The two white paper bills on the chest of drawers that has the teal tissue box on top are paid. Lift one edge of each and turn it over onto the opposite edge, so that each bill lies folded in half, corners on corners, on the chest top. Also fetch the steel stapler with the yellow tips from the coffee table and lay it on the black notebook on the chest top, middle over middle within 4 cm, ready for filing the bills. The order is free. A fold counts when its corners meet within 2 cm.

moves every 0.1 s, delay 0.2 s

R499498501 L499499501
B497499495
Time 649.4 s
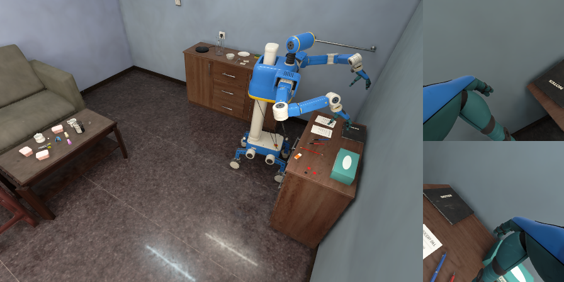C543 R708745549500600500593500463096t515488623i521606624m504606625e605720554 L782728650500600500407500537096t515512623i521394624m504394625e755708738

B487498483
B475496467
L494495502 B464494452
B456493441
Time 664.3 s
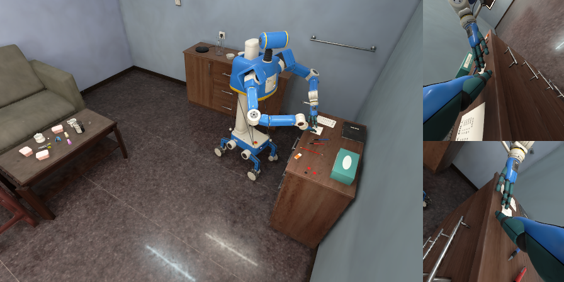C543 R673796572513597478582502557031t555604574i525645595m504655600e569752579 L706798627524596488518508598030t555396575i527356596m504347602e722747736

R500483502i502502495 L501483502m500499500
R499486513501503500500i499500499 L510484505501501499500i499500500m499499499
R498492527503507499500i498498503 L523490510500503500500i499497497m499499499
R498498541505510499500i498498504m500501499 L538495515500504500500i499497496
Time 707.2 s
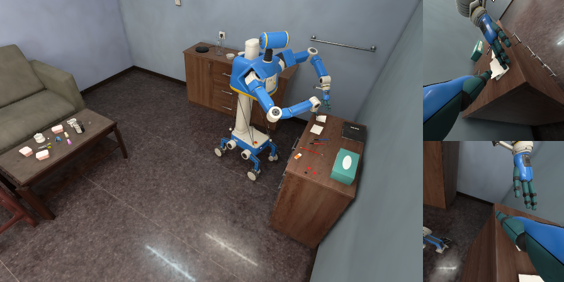C543 R692791628475597505584519551031t555604574i527644597m505656598e607752589 L740783664525597492511506599030t555396575i527356597m504347602e719711769

R498493499m499495507
R498483499m498494507
R497475495
R494473490m500500499
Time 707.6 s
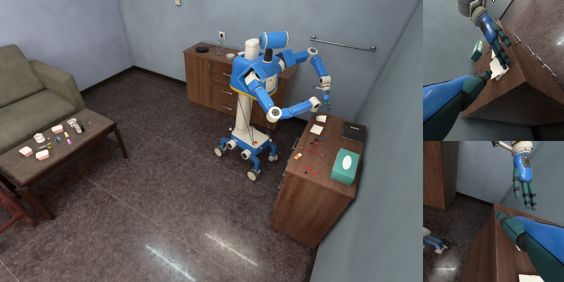C543 R692790628476597505584519551030t555604574i527644597m505655600e607752589 L740784664524597492511506599030t555396575i527356597m504347602e719711769

R490478483m501502497
R489484478m501503497
R490490480
R493493485
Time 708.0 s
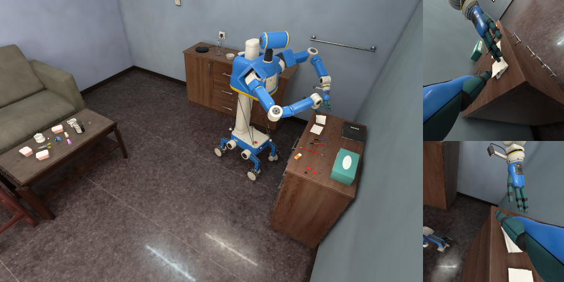C543 R691781624474597504583520551028t555604574i527644597m504652604e607748586 L740784665524597492511506599030t555396575i527356597m504347602e719711769

R495496493
hold
hold
hold
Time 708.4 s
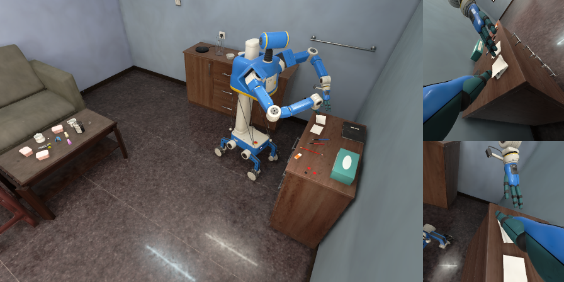C543 R688778618474596504583520551029t555604574i527644597m505654602e604746584 L740784664524597492511506599030t555396575i527356597m504347602e719711769

R502502495500495500500 L497499501503501503500
R505506489500489500500 L496498501505503507500e504498492
R507509486500484500500 L495498501507505511500
R508511485500483500500 L494498501509506513500
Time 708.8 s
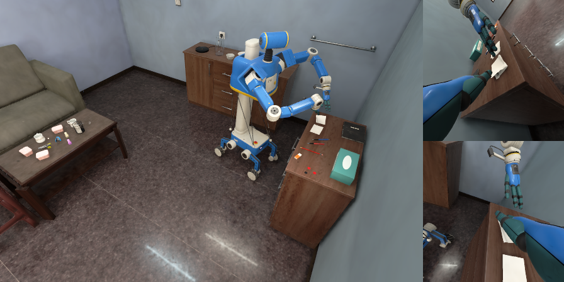C543 R689779617474596503581521555029t555604574i527644597m505654602e604746584 L740784665522597494512504599030t555396575i527356597m504347602e719711769

R507515489500487500500 L493499502510506514500
R504518493500492500500 L494498502510506514500
R501517498 L494498502510507514500
R499513499 L494499501509507514500
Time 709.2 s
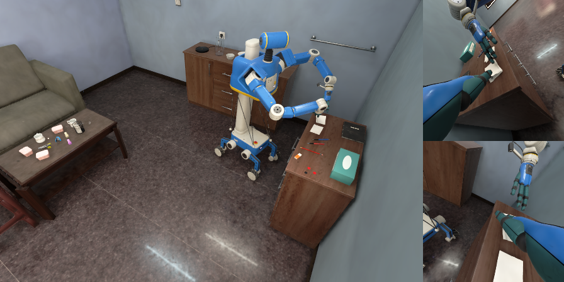C543 R692785611473596498568521570029t555604574i527644597m505654602e609745586 L737784666504600505520495598030t555396575i527356597m504347602e722712764

R498507500 L495502500509506513500
L496506499508505511500
R499500500m499498501 L497511499505503507500
R499500500499500500500 L498515499
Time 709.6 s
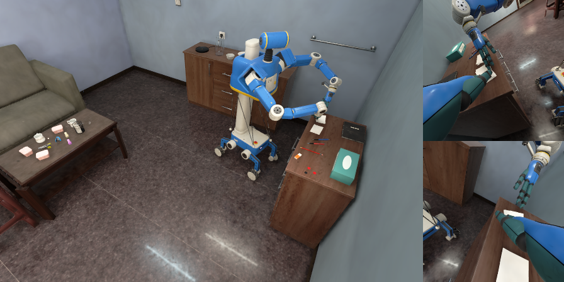C543 R692790611474596497567520571030t555604574i527644597m505655601e610747588 L735785667486597518531487594030t555396575i527356597m504347602e725717757

Rm499498502 L496511495
L493504490
Rm499498503 L490499488
L488499491
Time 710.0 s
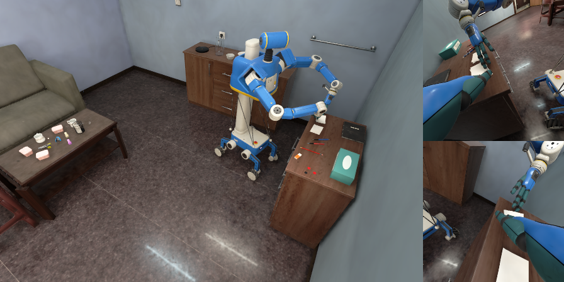C543 R692790611474597497567520571030t555604574i527644597m505654600e610747588 L734790665482596521533486593030t555396575i527356597m504347602e726721752

Rm499497503 L486499497
L485499502
Rm499497504 L489503504
R499497500 L493506503
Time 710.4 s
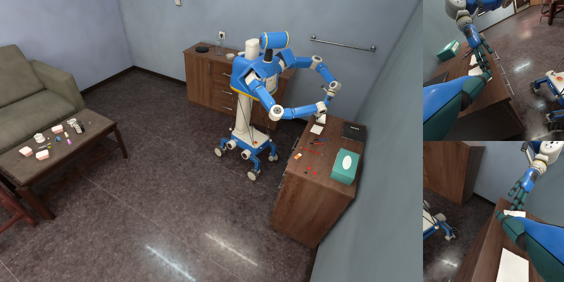C543 R692790611474597497567520571030t555604574i527644597m505654601e609747588 L729790663482596521533486593030t555396575i527356597m504347602e726722751

R499488499m499497504
R500479500499500500500 L498501500
R507477501498500496500m500499500 Lm500501502
R514482502496500491500m501502498
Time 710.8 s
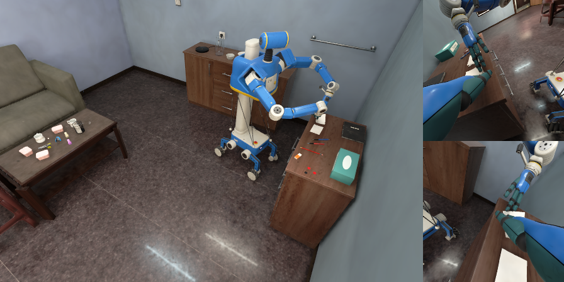C543 R692787611474597497567520571028t555604574i527644597m504652604e610747587 L727792663482596520533487593030t555396575i527356597m505346600e726722752

R523491502493500486500
R528498502492500484500 Lm499502503
R530502503492500483500 L499500500
R529504503492500482500 Lm499503503
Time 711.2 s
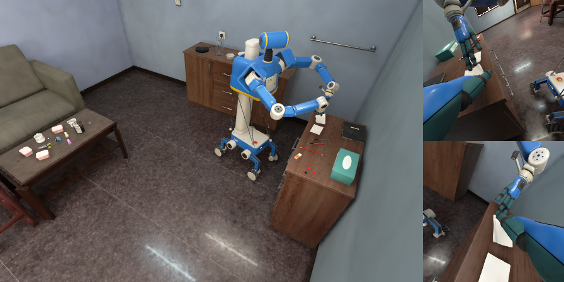C543 R700782611487599490570516570029t555604574i527644597m504654602e611744587 L727792663482596520533487593030t555396575i527356597m505345600e726722752

R525508503493500484500 Lm499501501
R520512502494500487500 Lm499502502
R512515501 Lm499504504
R504514500498500497500
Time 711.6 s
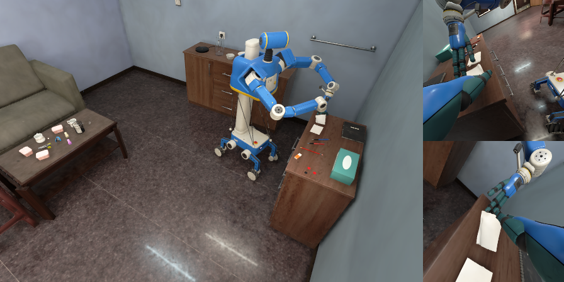C543 R712785612509598480573507568029t555604574i527644597m505654602e612747589 L727792663482596520533487593031t555396575i527356597m505345600e726723752

R499508499
R498502500 Lm499504504
hold
Lm499504504
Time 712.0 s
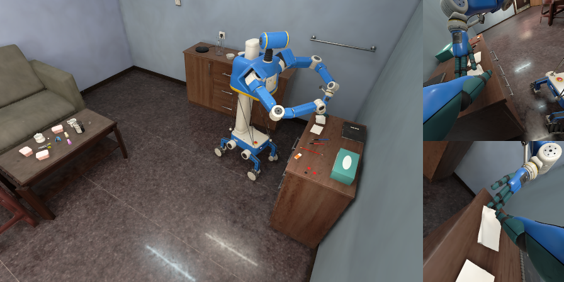C543 R714789612514597478573505568029t555604574i527644597m505654602e612750591 L727792663482596520533487593030t555396575i527356597m505346601e726723752

hold
R499501500 Lm499504505
R498504501
R496507502500500498500
R495508503498500495500 Lm498504505
R495508503497500494500
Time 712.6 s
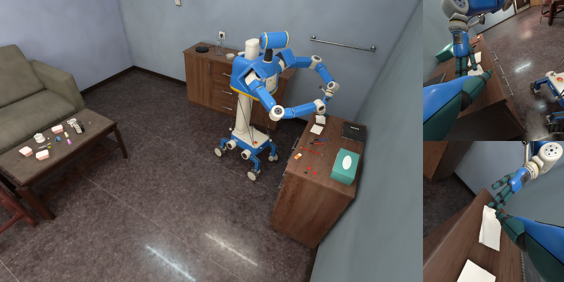C543 R714790612514597478573505568029t555604574i527644597m505654602e612751591 L727792663482596520533487593030t555396575i527356597m505346601e726723752

R496508503498499496500
R498508502499499497500
R499508501
R499506500 L500498504
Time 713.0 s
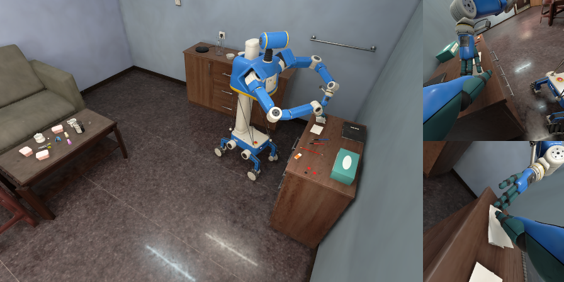C543 R713794613520595476573503568029t555604574i527644596m505654602e608755591 L727791663482596519533488594030t555396575i527356597m504347602e726723752

Ri501499502 L502493509m499504504e500491503
Ri501498503m500498502 L504488514
Ri501496504 L506483516m500501501
Ri502497503m500498501 L505481509m501497497
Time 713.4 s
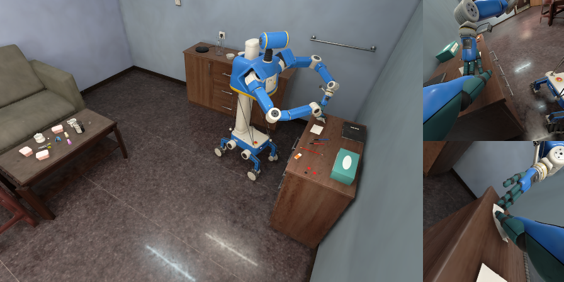C543 R713796614522595476573501569031t555604574i526646594m504654602e607756591 L727791665482596520533487593029t555396575i527356597m503348604e726721753

Ri502496504m500500499 L504481498m501497496
L501484489
Ri502496505 L499491486
Ri502495506 L498496489m500499499
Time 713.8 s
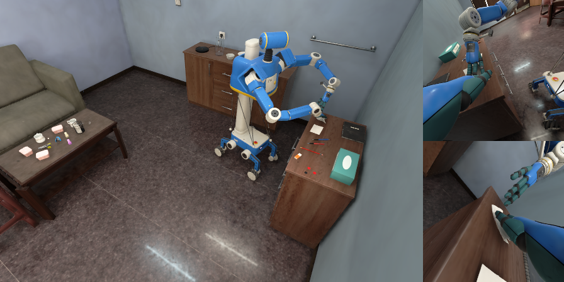C543 R713796614522595476573500569030t555604574i526645594m504653602e607756592 L729784669482596520533486593029t555396575i527356597m504348603e725717756

hold
Ri502494506
Ri502494506
Ri502494507
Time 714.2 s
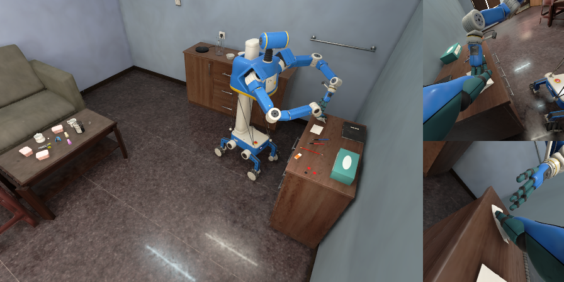C543 R713796614522595476573500569030t555604574i526645595m504653602e607756591 L729782664482596521533486593030t555396575i527356597m504347602e726717753

hold
hold
Ri503494507 L500499499
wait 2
Ri502493506
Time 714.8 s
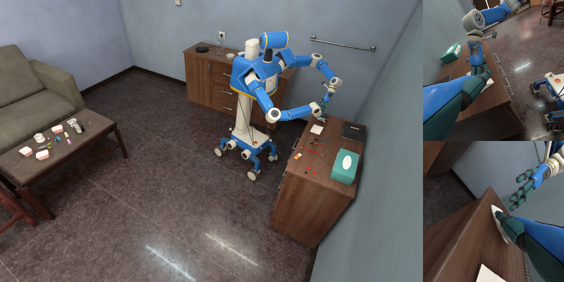C543 R713796614523595477573500569029t555604574i527644596m504653602e607756591 L729782664482596521533486593030t555396575i527356597m504347602e726717753

hold
hold
L498504499
L497510498
L496513499
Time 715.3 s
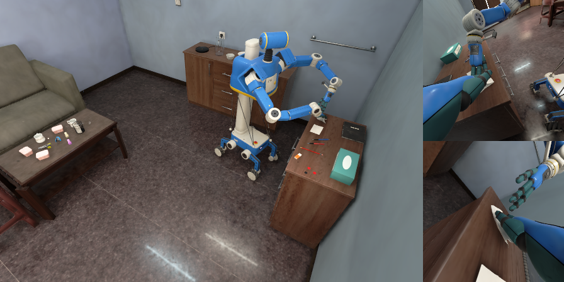C543 R713796614523595477573500569029t555604574i527643596m504653602e607756591 L730782664482596521533486593030t555396575i527356597m504347602e726718753

Ri503494507 L495512500
L492511501
L490510501
L488506502
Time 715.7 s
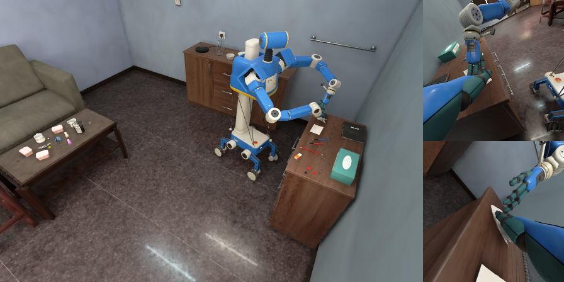C543 R713796614523595477573500569029t555604574i527643596m504653602e607756591 L728787664482596521533486593030t555396575i527356597m504347602e726720752

Ri502494506 L487502503
L485500504
L485501503
L489504502
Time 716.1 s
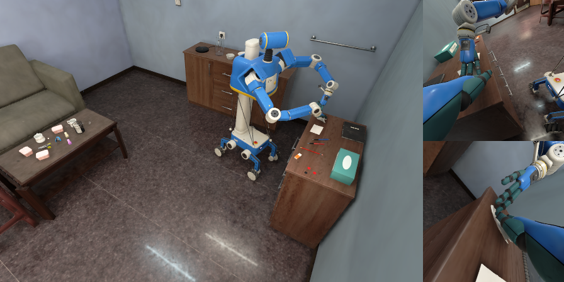C543 R713795614523595477573499569029t555604574i527643597m504653602e606756591 L724790665482596521533486593030t555396575i527356597m504347602e725721754

L494507501
Ri502495506 L496506501m501501501
Lm502502503
hold
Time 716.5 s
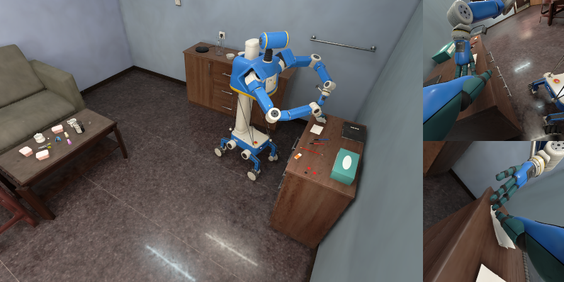C543 R713795614523595477573499569029t555604574i527643597m504653602e607756591 L720792666482596520533487594031t555396575i527356597m503345600e725721755

Lm503504505
L499501500m503505506
R498499496i502495505
R496490492 Lm504506507
R492483491500502505500
